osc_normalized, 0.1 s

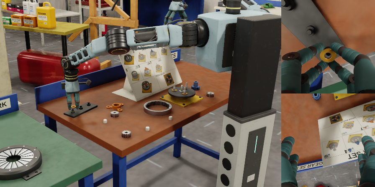R 566 -78 363, 0 0 -100, 0 100 0, 112, tips 19 -66 131, 19 66 131, -19 66 131, -19 -66 131. L 451 602 46, 0 0 -100, -97 24 0, 10, tips 19 12 132, 19 -14 131, -19 -7 132, -19 8 132. Base. Camera -1037 1114 723, 80 -48 -37, -51 -86 1

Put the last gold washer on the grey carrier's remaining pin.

[-0.003, -0.002, 0.001, 0.000, 0.000, 0.000, -1.00, 0.000, 0.000, 0.000, 0.000, 0.000, 0.000, 0.000, 0.000, 0.000, 0.000, 0.000, 0.000, -0.020, -0.129, 0.050, 0.008, 0.007, 0.020, 0.99, 0.000, -0.020, -0.007, 0.000, 0.032, -0.013, 0.000, 0.031, -0.019, 0.000, -0.027, -0.012, 0.000, 0.000, 0.000]
